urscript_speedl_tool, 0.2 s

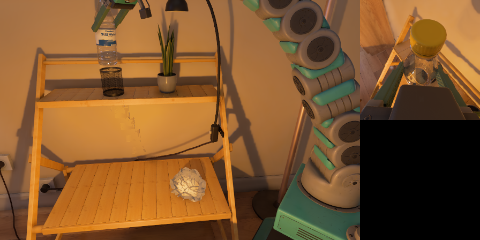R -237 27 756, -64 65 41, 55 0 84, 60. Camera 632, 0 42 91, 100 0 0

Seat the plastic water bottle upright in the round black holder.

speedl(in_tool([0.062, 0.090, 0.094, -0.46, 0.00, 0.39]), a=5)
rq_move(96)
